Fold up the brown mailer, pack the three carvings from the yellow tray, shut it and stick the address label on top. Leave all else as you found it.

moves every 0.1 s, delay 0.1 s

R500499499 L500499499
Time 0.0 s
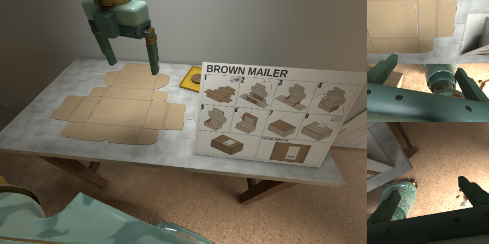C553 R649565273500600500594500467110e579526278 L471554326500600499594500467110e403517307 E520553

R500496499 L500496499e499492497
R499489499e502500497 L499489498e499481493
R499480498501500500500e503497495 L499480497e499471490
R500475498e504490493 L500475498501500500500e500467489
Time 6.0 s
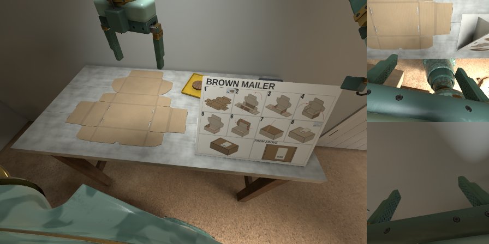C553 R582512324504465594401514510110e626567232 L474554333500600499594500467110e406509307 E520553

R494483489511517439500e508494483
R489484491515517436500e506494486
R484489497518516436500e504495492
R478498506519512440500e501497501
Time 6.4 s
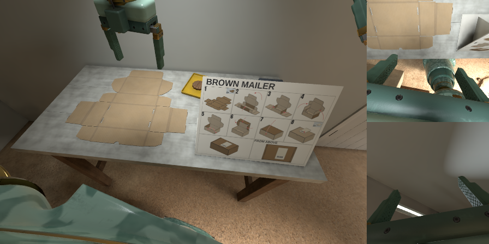C553 R579505321485451586458582540110e629564225 L474554333500600499594500467110e406509308 E520553

R474508512517507446500
R472517513514502452500
R470523509510498457500
R470526502507493462500
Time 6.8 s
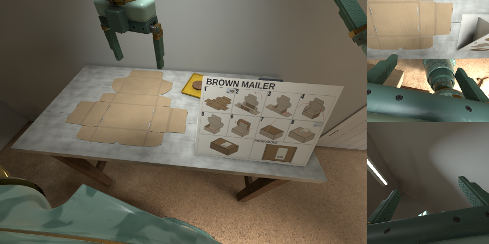C553 R567510325453455576528574561110e630562227 L474554333500600499594500467110e406509307 E520553

R471526494504490466500
R474526487501488469500
R479525483499487471500
R484526481498487473500
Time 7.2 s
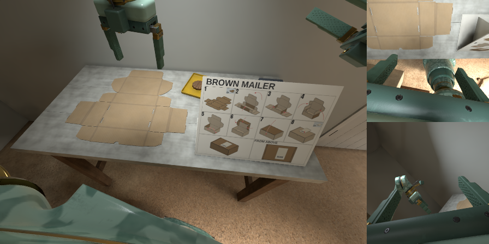C553 R556521322425481564549550572110e630559228 L474554333500600499594500467110e406509307 E520553

R490527480498487475500
R495528480498488475500
R500527480498489476500
R504526481498490477500
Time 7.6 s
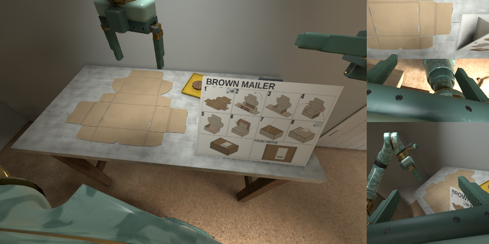C553 R552533313414513549551531580110e632553227 L474554333500600499594500467110e406509307 E520553

R508525482498491478500
R511523483498492479500
R514521484497492480500
R515519485498493481500
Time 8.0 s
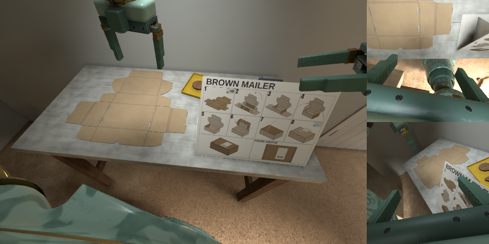C553 R556544305417542537548517586110e633548225 L474554333500600499594500467110e406509307 E520553

R516517486498493483500
R517515487498494484500
R518514488498495485500
R517511489498495487500
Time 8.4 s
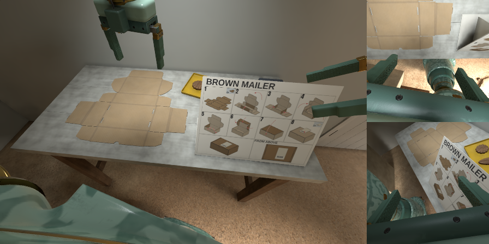C553 R564552300427562528542508590110e634544224 L474554333500600499594500467110e406509307 E520553

R516509491498496488500
R515508492499496489500
R514507492499497490500
R513505493499497491500
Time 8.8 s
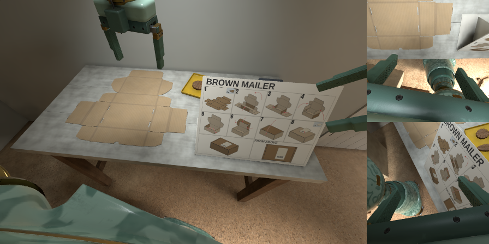C553 R571556296437575523537503593110e634542223 L474554333500600499594500467110e406509307 E520553

R511504495499498493500
R508503496499498495500
R506502497499498496500
R504501498500499497500
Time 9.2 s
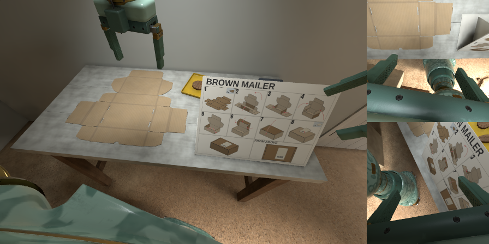C553 R575558294444581519534501594110e635540222 L474554333500600499594500467110e406509307 E520553

R502500499500500498500
hold
hold
hold
B500502501
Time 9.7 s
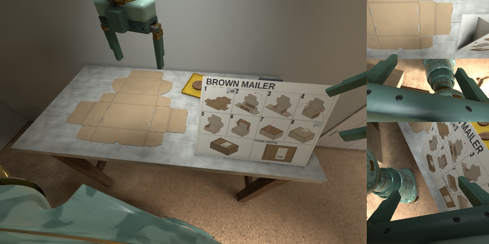C553 R576558294446582519534500594110e635540222 L474554333500600499594500467110e406509307 E520553

B500508503
B500516505
B501523507
B501529509
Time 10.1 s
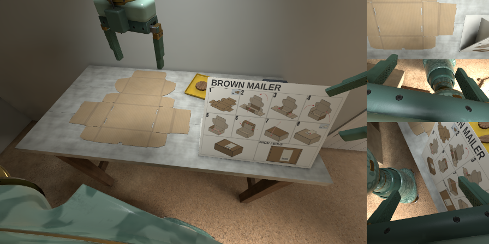C553 R576558294446582519534500594110e635540221 L474554333500600499594500467110e407509307 E520553

B500536511
B500542513
B501547515
B501552517
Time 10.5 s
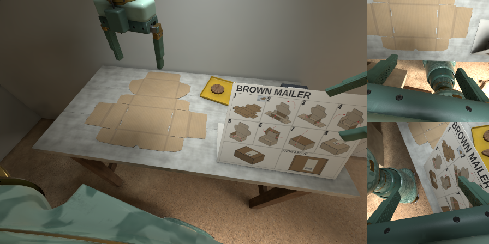C553 R576558294446582519534500594110e637540220 L474554333500600499594500467110e409509307 E520553

B500556518
B500558519
B500560519
B500562519
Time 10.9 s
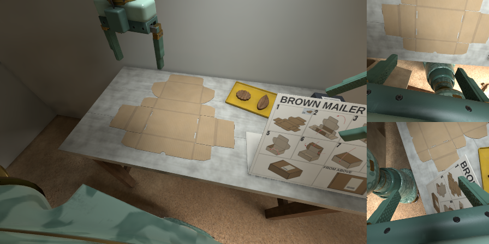C553 R576558294446582519534500594110e638540220 L474554333500600499594500467110e410509307 E520553

B501562519
B501561519
B500559519
B500556518
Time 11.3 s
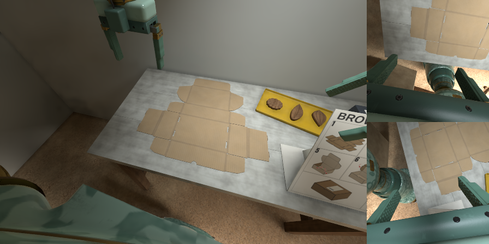C553 R576558294446582519534500594110e638540220 L474554333500600499594500467110e410509307 E520553

B501553517
R501500499 B501548516
B500543514
B500538512
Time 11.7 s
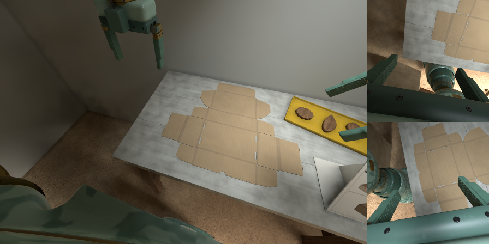C553 R576558293446582519534500594110e637540220 L474554333500600499594500467110e409509307 E520553

B501532510
B501525508
B500517505
B500510503
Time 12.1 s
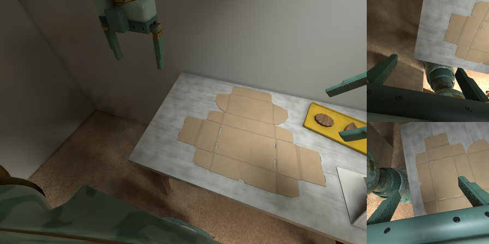C553 R577558293446582519534500594110e636540221 L474554333500600499594499467110e408509307 E520553

hold
hold
hold
hold
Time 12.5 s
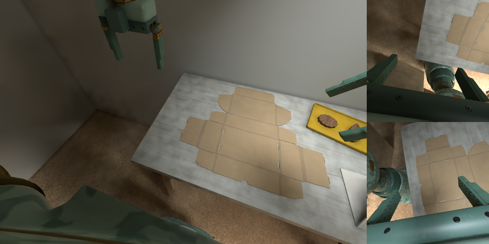C553 R576558294446582519534500594110e634540222 L474554333500600499594500467110e406509307 E520553

hold
E495499
E474497
E442493
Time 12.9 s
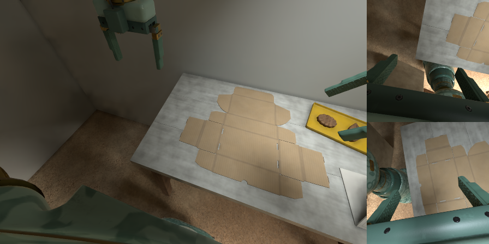C553 R576558294446582519533500595110e635540223 L472554333500600499595500468110e405509306 E519553

E412489
E395487
E398488
E421490
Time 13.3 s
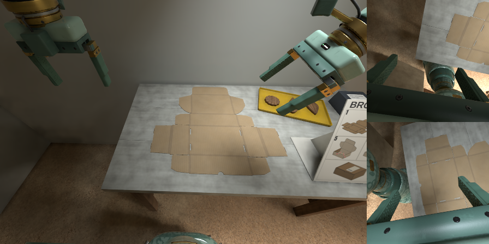C550 R547559316443582498497500600110e627541271 L436555315500600499600500504110e383510266 E498550

hold
hold
hold
hold
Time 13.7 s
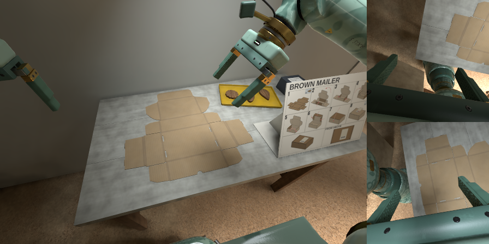C549 R527560323444582486476500597110e615541296 L419556299500600499597500525110e378511240 E486549

hold
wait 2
R497515507 L501514508500500500492
R494532516 L501529518500500500479
R491545524 L501540526
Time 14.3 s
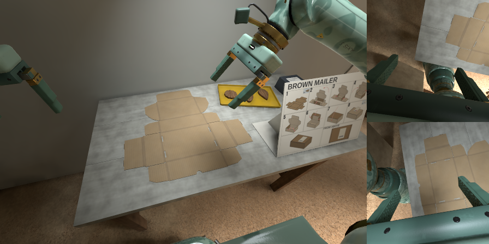C549 R525564326445582486475500597110e614543297 L419560301500600499597500525092e378512241 E486549

R490552527 L501545529500501500488
R490555527 L501548529
R490555527501501500500 L501549529501500500488
R490555528 L501549530
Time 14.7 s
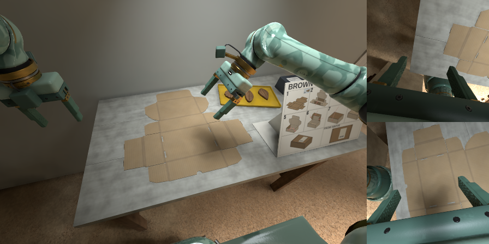C549 R521587337444582485475501597110e609553300 L420580314501600498597500525065e380521251 E486549

R490556528 L501548530502500501487
R490556528 L501548530
R489555528 L502548529501501500492
R489555527 L501542526
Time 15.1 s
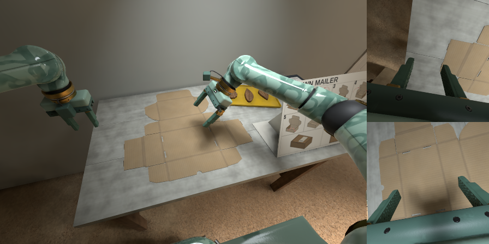C549 R516612349444582485475501597110e598565303 L420601327500600499597500525044e386534262 E486549

R490553525 L501534521
R491543518 L501519512
R493533509 L500506504
R496519503
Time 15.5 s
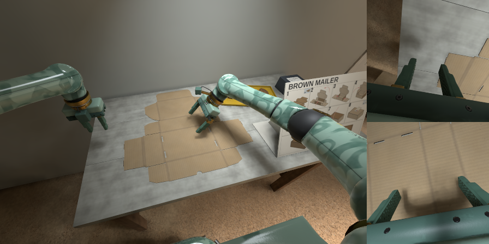C549 R512633357444582485475501597110e584575306 L420613334500600499597500524044e393543268 E486549

R499510501
R500506501
R500506500
R500506500
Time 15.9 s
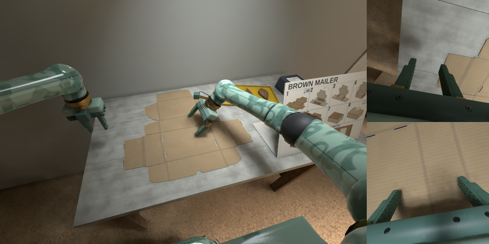C549 R511638358444582486476500597110e580578306 L420613334500600500597500524044e392543269 E486549

R500506500
hold
hold
R489504497
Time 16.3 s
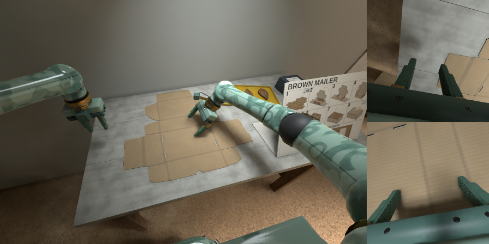C549 R511639358444582486476500597110e579578306 L420613335500600500597500524044e392543269 E486549

R477504494e491501502
R468504493e487501503 L500500500
R467505492
R500500500500500500500
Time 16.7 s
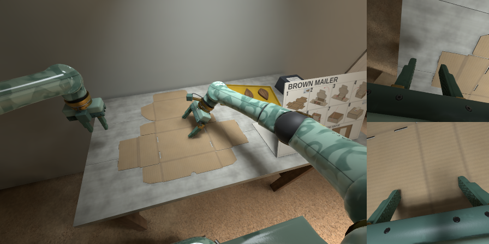C549 R504639356445582485475501597110e576577307 L421613334500600500597500524044e393543269 E486549

hold
hold
hold
hold
hold
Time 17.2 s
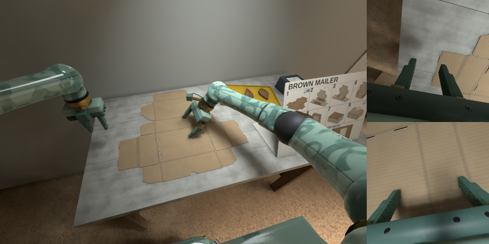C549 R504639356445582485475501597110e576578307 L421613334500600500597500524044e392543269 E486549

R501500500501500496500
R501502500503500489500
R501502499504501484500
R502503500504501483500
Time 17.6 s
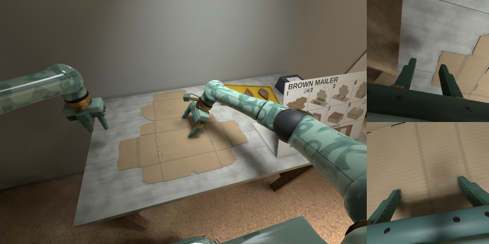C549 R504639357454588488476501597110e575576308 L421613334500600500597500524044e392543269 E486549

R502503500505501483500
R503503500505501482500
R502503500505500482500
R499503499505500482500
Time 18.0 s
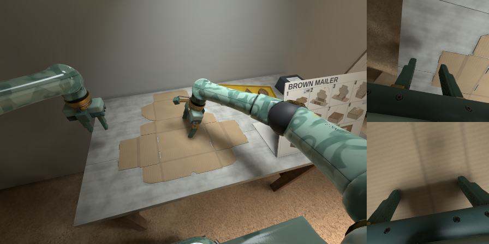C549 R505640357478597494477500597110e570572311 L421613334500600500597500524044e392543269 E486549

R495502499504500483500
R492501498504500484500
R489501497504500489500
R486501496502500495500
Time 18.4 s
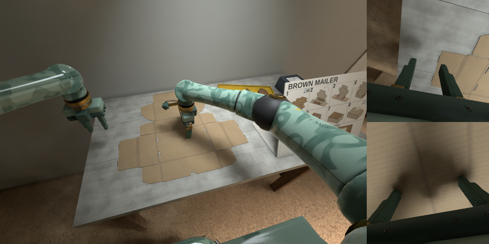C549 R503640356503600500477501597110e559568313 L421613334500600500597500524044e392543269 E486549

R484501496
R482502496
R482502496
R483502495
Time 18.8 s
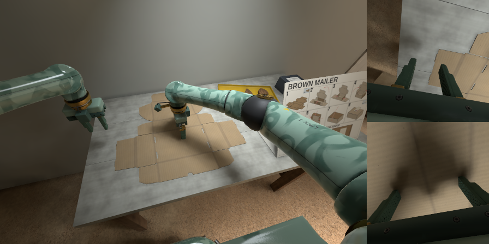C549 R497640355506600501477501597110e551568312 L421613334500600500597500524044e392543269 E486549

R483502496 L500500500
R483502495
R483502495
R483502495
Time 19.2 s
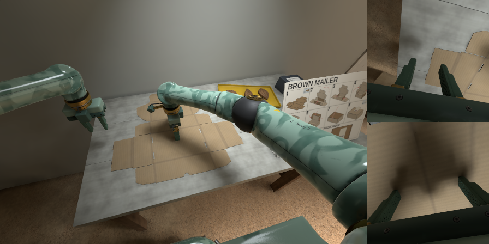C549 R490640353506600501477501597110e544568311 L421613334500600500597500524044e392543269 E486549

R483502496
R483502496
R483502496
R483502496
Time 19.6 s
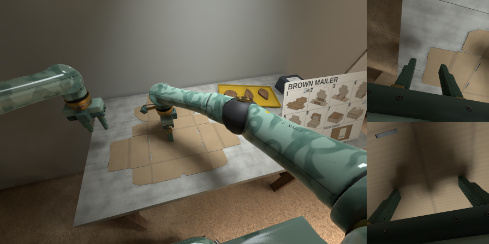C549 R483640351506600501477501597110e537568309 L421613334500600500597500524044e392543269 E486549

R487502497
R494502498
hold
hold
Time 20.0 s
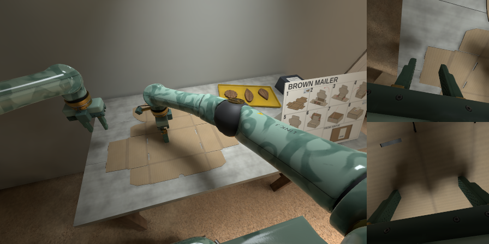C549 R479640350505600501477501597110e532567307 L421613334500600500597500524044e392543269 E486549

R503493501500500504500 L506509506500500500490
R508485502499500509500 L512519513500500500476
R518487506496500519500 L518525519
R526493508494500528500 L521528522500500500488
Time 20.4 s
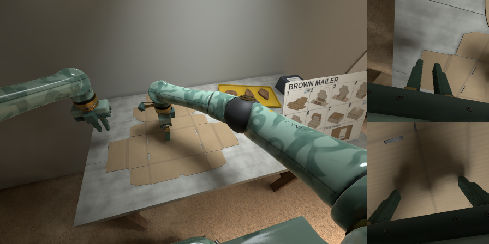C549 R481636351496600499476500597110e539567310 L424619338500600499597500524020e396546271 E486549

R530495509493500533500 L522531523
R529496509493500533500 L520531521501500501494
R523502507495501525500 L515528516
R514508505497501516500 L510523511
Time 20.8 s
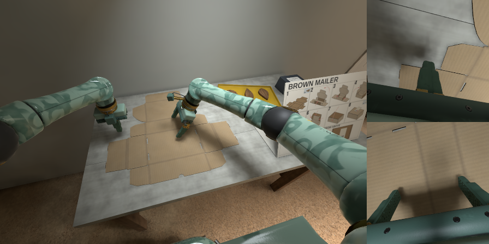C549 R493635354452587489477499597110e567576309 L433632347500600499597500524000e412556280 E486549

R505509502 L504515505
R501508500500500502500 L501509502
R500506500 L500507500
R501507499 L500507500
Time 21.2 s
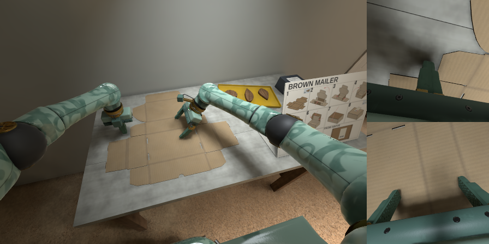C549 R495638355444582488478499597110e570580307 L434638350500600500597500524000e422561282 E486549

L500507500
R501507499 L500506500
hold
hold
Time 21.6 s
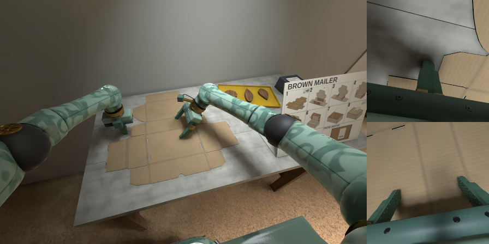C549 R494639356443581487478500598110e569580307 L434640350500600500597500524000e423562282 E486549

R501508500 L504504501
R501510500 L509502502
L513501503
L512501503
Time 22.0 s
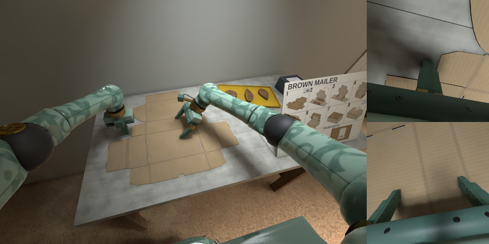C549 R495639356443581487478500598110e569580307 L436639351499600500597500524000e424562283 E486549

L507501502
L504500502
L504497502500501499500
L504492502
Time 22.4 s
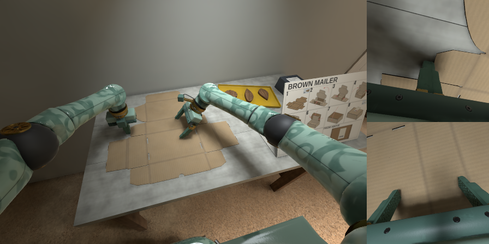C549 R495639356443581487478500598110e569580307 L438639351499600500597501524000e427562283 E486549

L506487502
L507484503
L509484503
L511484503
